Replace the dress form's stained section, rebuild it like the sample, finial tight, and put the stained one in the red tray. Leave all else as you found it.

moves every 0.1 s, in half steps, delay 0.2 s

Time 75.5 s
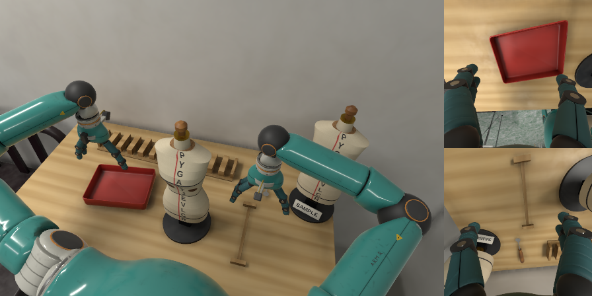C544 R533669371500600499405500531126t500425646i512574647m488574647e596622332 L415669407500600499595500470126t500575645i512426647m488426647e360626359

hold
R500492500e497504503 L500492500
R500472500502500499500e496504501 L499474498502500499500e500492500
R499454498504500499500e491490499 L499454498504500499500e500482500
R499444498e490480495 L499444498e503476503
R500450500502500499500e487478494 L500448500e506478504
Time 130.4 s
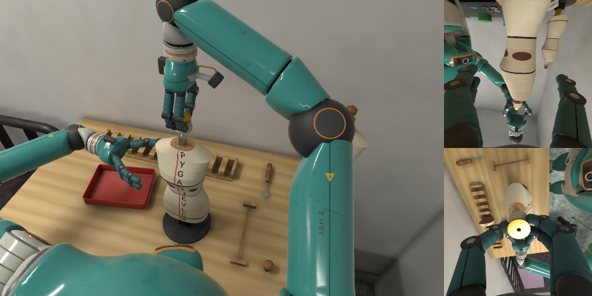C544 R484600376500600500466500406028t500477645i512521647m488523647e540567332 L460644383594500466534500594126t500575645i512426647m488426647e355638348

R582532502e581516489 L546502485499498498500
R585542500e583522488 L546504485
R582548502 L542502487
R580554502 L534500487
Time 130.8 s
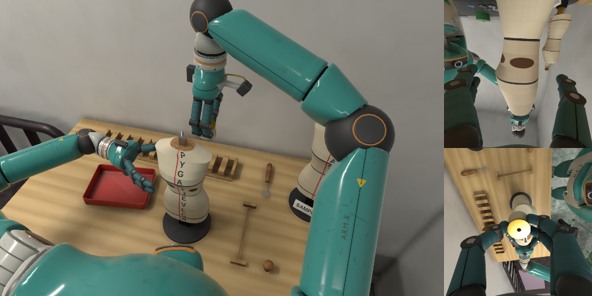C544 R499605375500600500466500406028t500477645i512521647m488523647e555569330 L469645380594500467533500594126t500575645i512426647m488426647e358641350

R577556499 L528498490
R573560496e568530477 L519500493
R569564496e561528475 L511500496
R564568493
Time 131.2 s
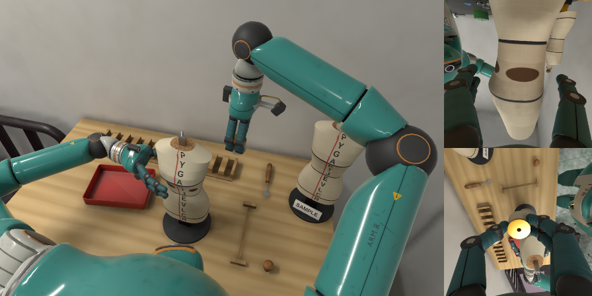C544 R517617375499600500466499406028t500477645i512521647m488523647e572576327 L477645378594500467533500594126t500575645i512426647m488426647e361644354

R557572492 L502500499
R552578491
R548580491500502500500
R540584487
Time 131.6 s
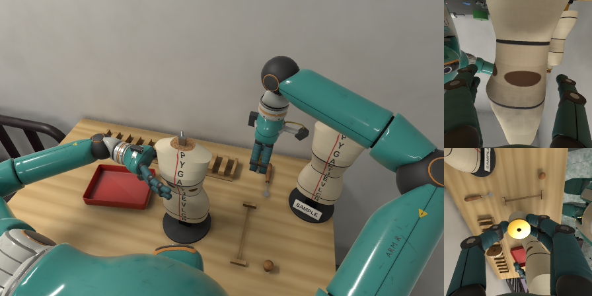C544 R531632374499600500467499406028t500477645i512521647m488523647e585583322 L478645377594500467533500594126t500575645i512426647m488426647e362644354

R533586486
R527590486
R522592485
R517594483
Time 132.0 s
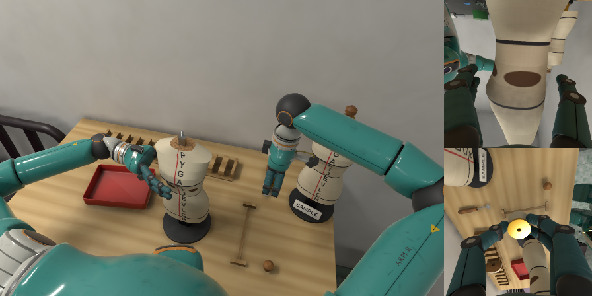C544 R540651371499600500466499406028t500477645i512521647m488523647e594593318 L479645377594500467533500594126t500575645i512426647m488426647e362644354

R511594483e515536494
R507594485m500491497
R503588486
R502580489 L500502500
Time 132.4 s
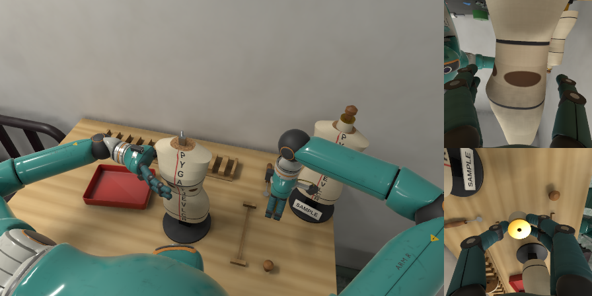C544 R544672367499600499466499406028t500477645i512521647m488523647e599602317 L479645377594500467533500594126t500575645i512426647m488426647e362644354

R500570494
R499556498
R500544500
R501530502
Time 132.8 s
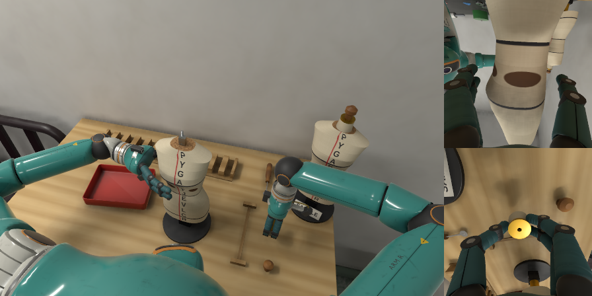C544 R545690365499600499466499406027t500477645i512521646m488522647e600611317 L479645377594500467533500594126t500575645i512426647m488426647e362644354

R502516499e498502505
R500506500
hold
hold
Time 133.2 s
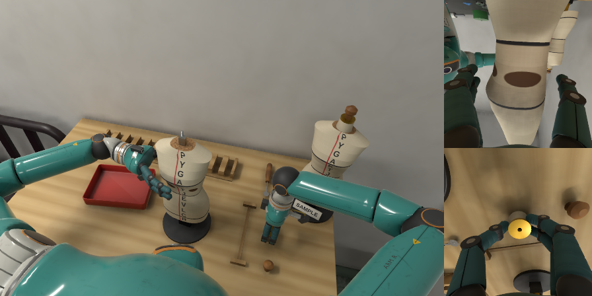C544 R545697365499600499466499406027t500477645i512521646m488522647e600614319 L479645377594500467533500594126t500575645i512426647m488426647e362644354

hold
R502502499
R500506500
R500508500
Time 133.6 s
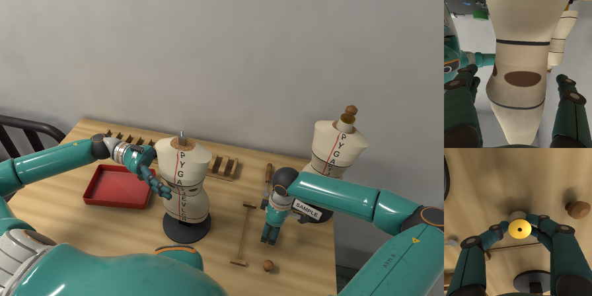C544 R545697365499600500466499406027t500477645i512521646m488522647e599614319 L479645377594500467533500594126t500575645i512426647m488426647e362644354

R500510500
R500510500
R500512500
R500500500
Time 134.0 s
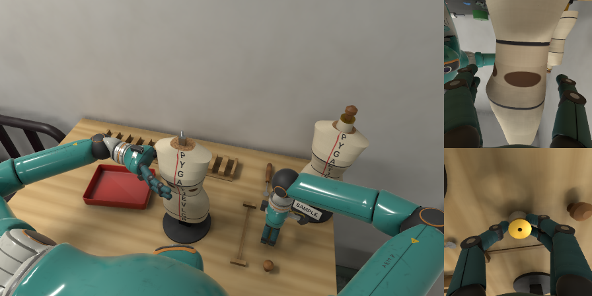C544 R545699365499600500466499406027t500477645i512521646m488522647e599615319 L478645377594500467533500594126t500575645i512426647m488426647e362644354

hold
R500500500
hold
hold
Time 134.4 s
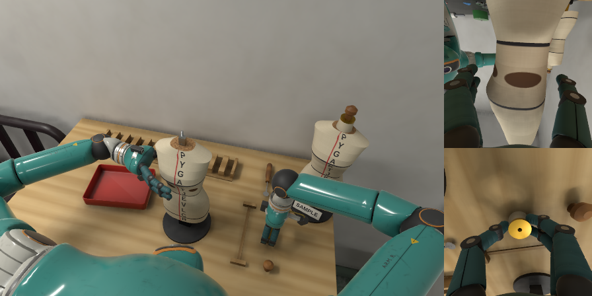C544 R545699365499600499466499406027t500477645i512521646m488522646e599615319 L479645377594500467533500594126t500575645i512426647m488426647e362644354

hold
Rt500504499i500497499m500496499
Rt500499500i500499500m500499500
Rt500498500i500502500m500501500
Rt500498500i500503500m500503500
Rt500497500i500504500m500504500
Rt500493500i500508500m500508500
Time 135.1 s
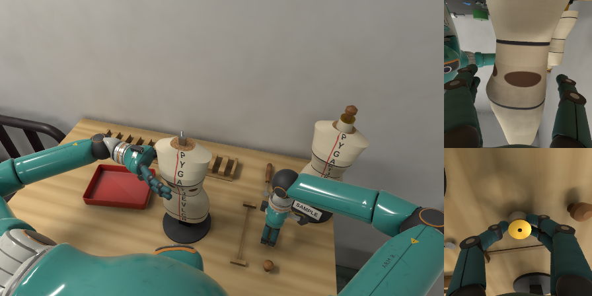C544 R545699365499600500466499406030t500475646i512521646m488523646e599615319 L478645377594500467533500594126t500575645i512426647m488426647e362644354

Ri500507500m500506500
hold
Ri500503500
hold
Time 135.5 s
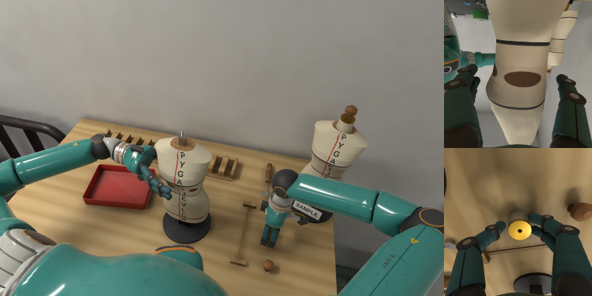C544 R545699365499600500466499406043t500469646i512528646m488530647e599615319 L479645377594500467533500594126t500575645i512426647m488426647e362644354

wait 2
Lt500505497i500500499
Lt500493503i500512504
Lt500486505
Li500512503
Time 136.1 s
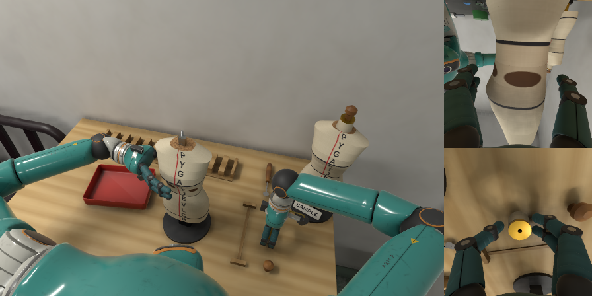C544 R545699365499600500466499406046t500468646i512531646m488531647e599615319 L479645377594500467533500594126t500577644i512427646m488426647e362644354

Lt500486505i500512503
Lt500485504i500512502
Lt500485503i500512502
Lt500485502i500512501
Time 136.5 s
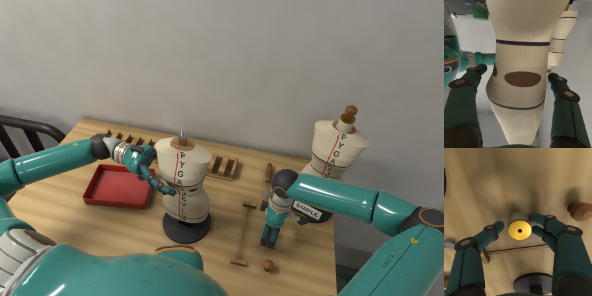C544 R545699365499600500466499406046t500468646i512531646m488531647e599615319 L479645377594500467533500594109t500560651i512442651m488426647e362644354

Lt500485502i500512501
Lt500485501i500512500
Lt500485501
Lt500485500
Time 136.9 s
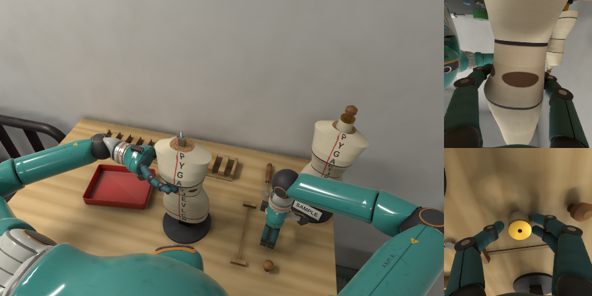C544 R545699365499600500466499406046t500468646i512531646m488531647e599615319 L479645377594500467533500594091t500546654i512450652m488426647e362644354

Lt500485500
Lt500485500
Lt500485500i500515501
Lt500485500
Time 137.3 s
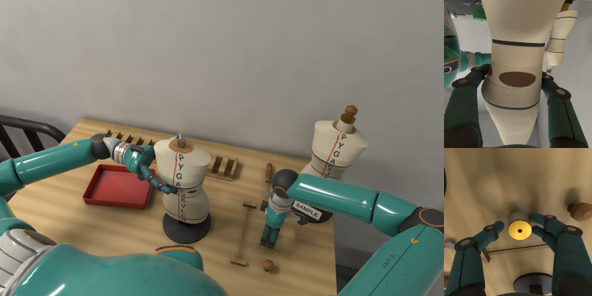C544 R545699365499600500466499406046t500468646i512531646m488531647e599615319 L479645377594500467533500594089t500543654i512447651m488426647e362644354

hold
hold
R500490500t500492500i500508500m500508500 L500496500
R500478500t500483500i500517500m500517500 L500492500
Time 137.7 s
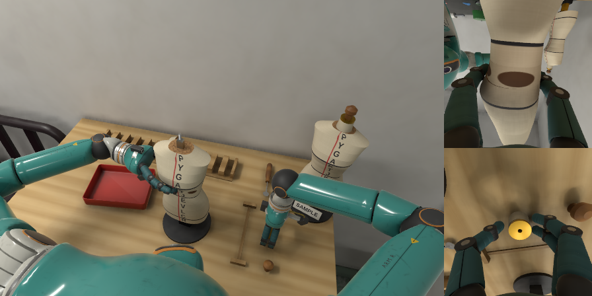C544 R545699365499600500466499406046t500468646i512531646m488531647e599615319 L479645377594500467533500594088t500541654i512446651m488426647e362644354

R500460500500504500500t500476500i500524500m500524500 L500486500
R497448499501510502500t500474500i500527500m500527500 L500482500
R493446498502528510500t500473500i500528500m500528500 L500478500
R489450500503550518500t500481499i500516500m500516500 L501476502
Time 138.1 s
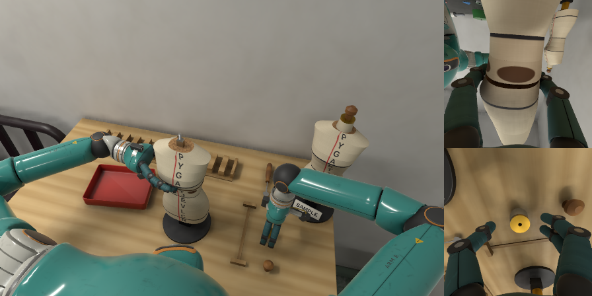C544 R545692365499600500464499407084t500449646i512549647m488550647e600613318 L479643377594500467533500594088t500540654i512445651m488426647e362644355

R487454499500570523500t500488499i500511499m500511499e520482467 L501476502
R484458497496582529500t500495499e520482463 L501476502
R482458498494586534500t500499500e521488460 L501478502
R482460498490586536500e523492457 L501480502
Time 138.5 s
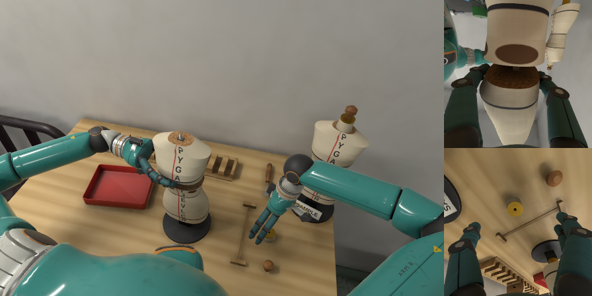C544 R542681365486599504429492430126t500425646i512572647m488572647e603608313 L479638377594500467533500594087t500540654i512445651m488426647e362641355

R482462498484586538500e520494461 L501486502
R482458498478584538500e516490462 L500488500
R482460498472582540500e515494465
R480460499471580543500e513494465 L500498500
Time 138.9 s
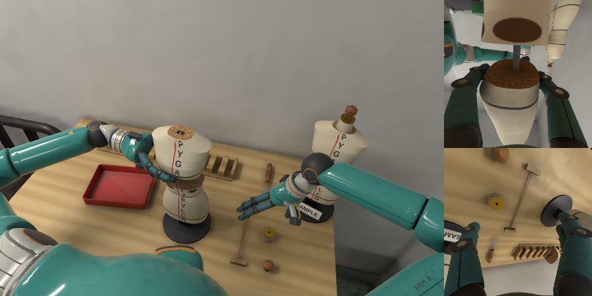C544 R537672365464593512407465489126t500425646i512574646m488574646e608606304 L479634378594500467533500594087t500540654i512445651m488426647e362639356

R480462499467576544500e513496465
R482460498463574544500e510494469
R482460498457570546500e509494471
R480462499453566547500
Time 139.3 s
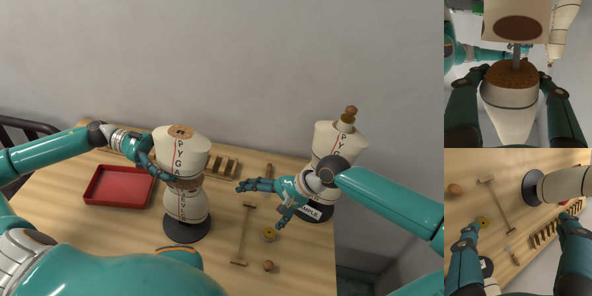C544 R533663365445581519434444551126t500425646i512574646m488574646e610604296 L479634378594500467533500594087t500540654i512445651m488426647e362639356

R480458499450564548500
R480460499449562551500
R480462499445556552500
R480462499440552552500
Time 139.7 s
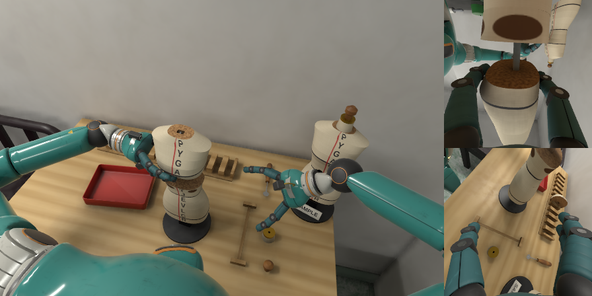C544 R528653365429566524490457590126t500425646i512574646m488574646e612603290 L479634378594500467533500594087t500540654i512445651m488426647e362639356

R481462501438548553500
R480462499437542553500e510532486
R480462499435538554500e511552490
R480462499431534555500e510558492
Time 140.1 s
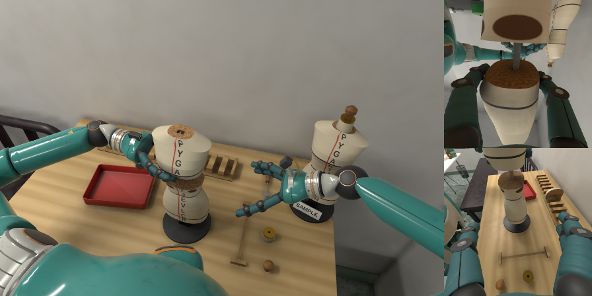C544 R524644365417547529536507593126t500425646i512574646m488574646e613605286 L479634378594500467533500594087t500540654i512445651m488426647e362639356

R480462499429530556500e507562495
R478460499429524556500e504564499
R478462499427518557500e501570504
R478462499427514557500e498572505
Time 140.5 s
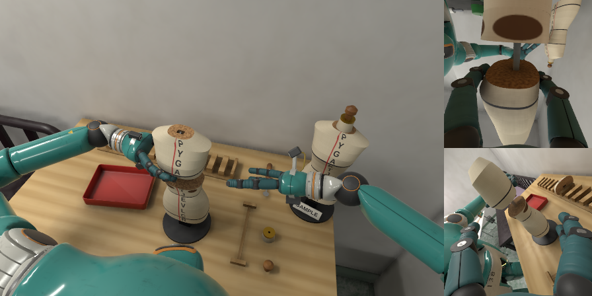C544 R519635365409526532540567563126t500425646i512574646m488574646e615616285 L479634378594500467533500594087t500540654i512445651m488426647e362639356

R475468501434510552500e493568511
R469470503444506544500e490556519
R461482510460502530500e487542533
R456488514480502516500e485524540
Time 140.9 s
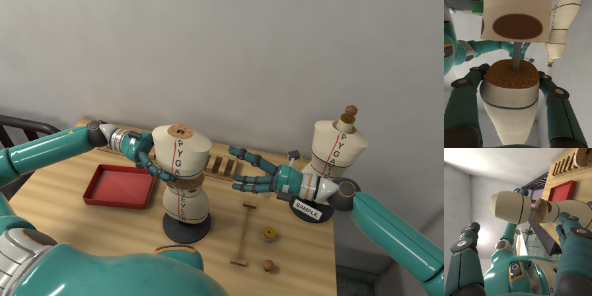C544 R514627365406504533510598515126t500425646i512574646m488574646e615631286 L479634378594500467533500594087t500540654i512445651m488426647e362639356

R462496512492502507500e485514535
R473500508e490508525
R487500505
R496500501
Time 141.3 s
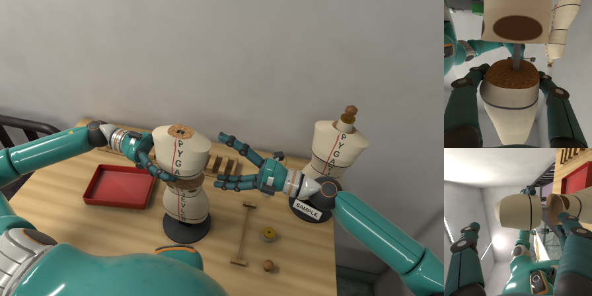C544 R505625368406498534498600501126t500425646i512574646m488574646e612637294 L479634378594500467533500594087t500540654i512445651m488426647e362639356

hold
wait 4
R492500503
R481500505e492504518
R467502510502500499500e488506530
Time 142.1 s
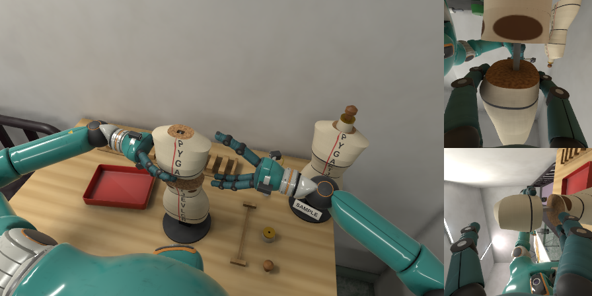C544 R504625368406498534498600501126t500425646i512574646m488574646e611638295 L479634378594500467533500594087t500540654i512445651m488426647e362639356

R458502513e484496538
R456502514500502500500e485488540
R462500512e485484535
R469502509
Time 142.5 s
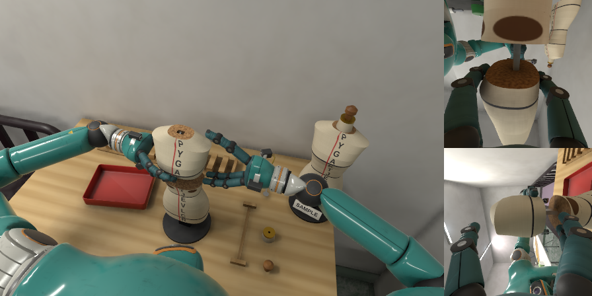C544 R498625370406498534499600502126t500425646i512574646m488574646e608638302 L479634378594500467533500594087t500540654i512445651m488426647e362639356

R476498509
R483502506
R491500503
R496500501
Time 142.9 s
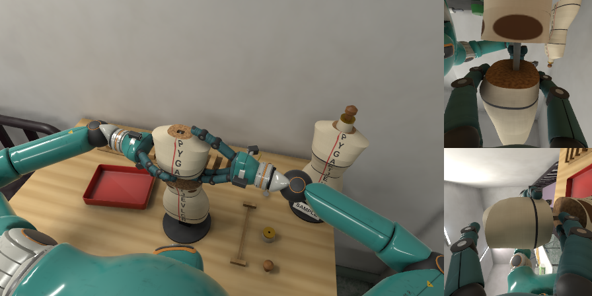C544 R490625373406498534499600502126t500425646i512574646m488574646e605635309 L479634378594500467533500594087t500540654i512445651m488426647e362639356

hold
hold
Rt500504500i500495500m500495500
Rt500512500i500487500m500488500
Ri500488500m500488500
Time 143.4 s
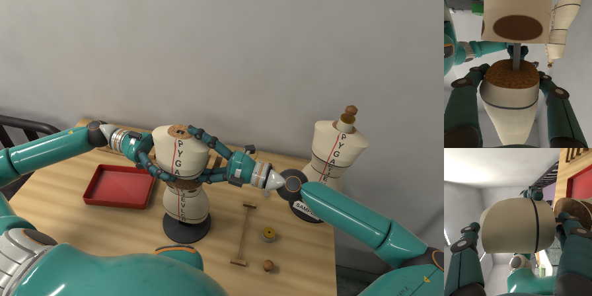C544 R489625373406498535499600502126t500425646i512574646m488574646e605634310 L479634378594500467533500594087t500540654i512445651m488426647e362639356

Rt500508500i500489500m500489500
Rt500495500i500489500m500489500
Ri500488500m500489500
Ri500501500m500489500
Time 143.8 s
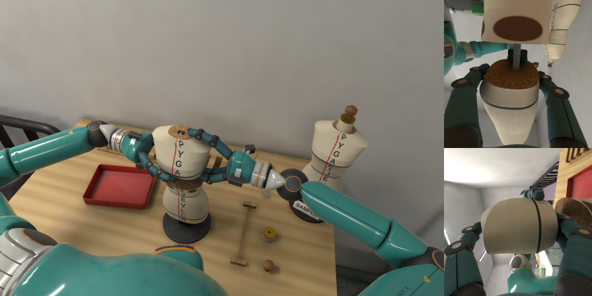C544 R489625373406498535499600502109t500434645i512559647m488560647e605634310 L479634378594500467533500594087t500540654i512445651m488426647e362639356

Rt500506501i500501500m500501500
Rt500512502i500498500m500500501
Rt500518503i500491501m500496501
Rt500516503i500489501m500490501
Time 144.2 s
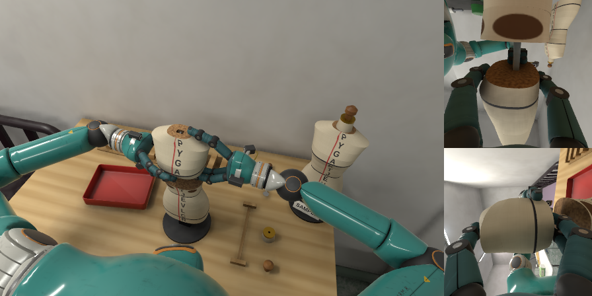C544 R489625373406498535499600502109t500430646i512556647m488555647e605634310 L479634378594500467533500594087t500540654i512445651m488426647e362639356

Rm500489501
Rt500516502i500486501m500486501
Rm500487500
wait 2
Rt500517502i500487500
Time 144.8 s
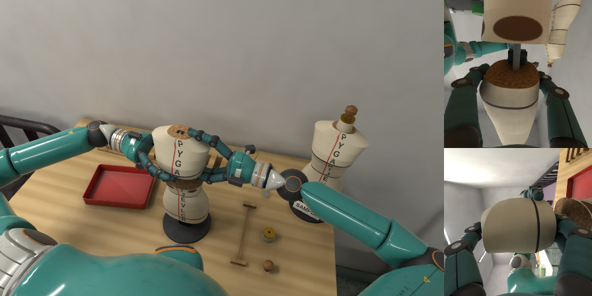C544 R489625373406498535499600502105t500433646i512555647m488555647e605634310 L479634378594500467533500594087t500540654i512445651m488426647e362639356

hold
hold
hold
Rt500517503
hold
hold
hold
Rm500489501
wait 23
Rt500518503
hold
hold
hold
hold
hold
hold
hold
hold
hold
hold
hold
hold
hold
hold
hold
hold
hold
Lt500493500i500510501
Lt500499500i500501500
Lt500501499i500499500
Lt500503499i500498501
R500496500 Lt500504499i500498501
R500492500 Lt500501497i500496500
R500488500 Lt500505494i500491497
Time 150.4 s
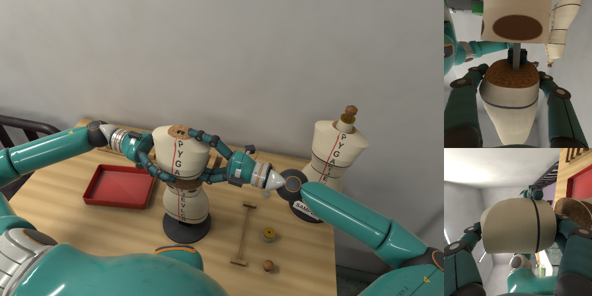C544 R489625373406498535499600501105t500434645i512556646m488556647e605634310 L479634378594500467533500594091t500542654i512442651m488426647e362639356

R499486498t500516503i500486501m500487501 Lt500513492i500489496
R499488498 Lt500525493i500490496
R500492500 Lt500527496i500493497
Rm500487500 Lt500518499i500495498
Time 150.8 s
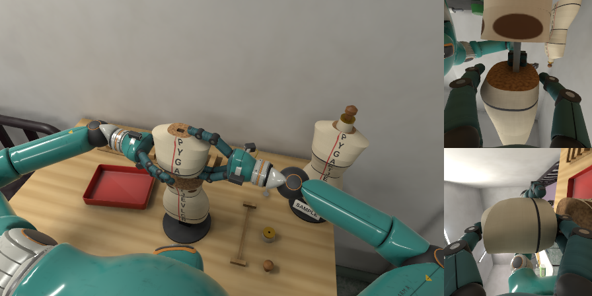C544 R489623373406499535499600501105t500434645i512556646m488556647e605632310 L479634378594500467533500594100t500547649i512434650m488426647e362639356

Li500497499
Lt500504500
Lt500502500
Rt500516502
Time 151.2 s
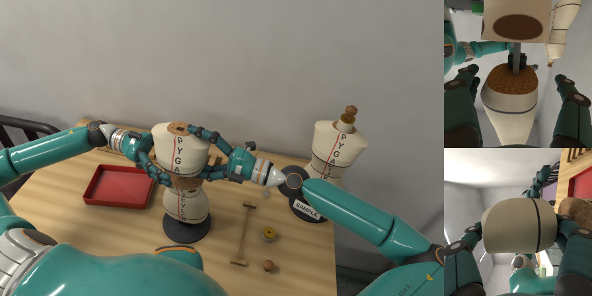C544 R489622373406499535499600501105t500434646i512556646m488556646e605632310 L479634378594500467533500594126t500573645i512427647m488426647e362639356

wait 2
R500494500i500485501
R499486498m500486501
R499474498
R499466498
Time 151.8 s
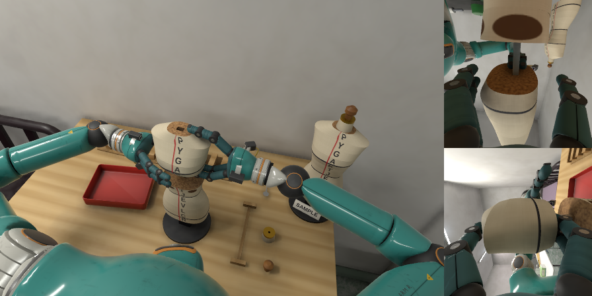C544 R489622373406499535499600502105t500435646i512556646m488557646e605631310 L479634378594500467533500594126t500575645i512426647m488426647e362639356

R499456498
R499448498
R499442498
R499438498
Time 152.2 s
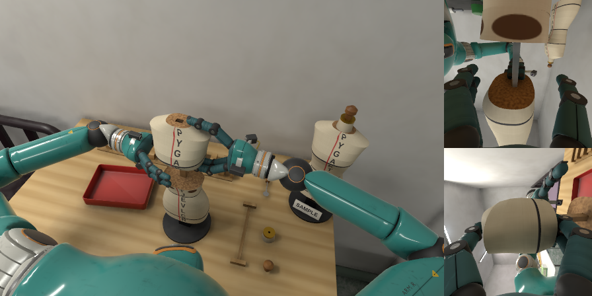C544 R489615373406499535499600502105t500435645i512556646m488557646e605625311 L479634378594500467533500594126t500575645i512426647m488426647e362639356

R499440498
R499446498
R500460500
R500474500
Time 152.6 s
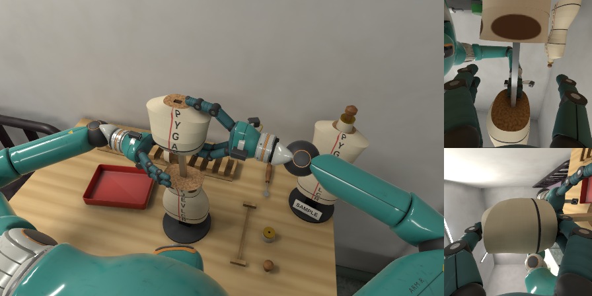C544 R489602373406499535499600502105t500435645i512556646m488557646e605615311 L479634378594500467533500594126t500575645i512426647m488426647e362639356

R500486500
hold
Rt500515502
hold
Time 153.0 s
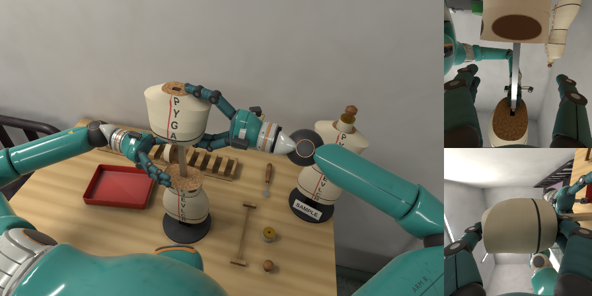C544 R489595373406499535499600501105t500435645i512556646m488557646e604610311 L479634378594500467533500594126t500575645i512426647m488426647e362639356

hold
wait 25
R511494496e506510493 L500502500502500506500t500496500i500504500m500503500
R524488491501502502500 L500506500504500511500t500487500i500512500m500512500
R539482490501510502500 L501510497507500519500i500512500m500512500
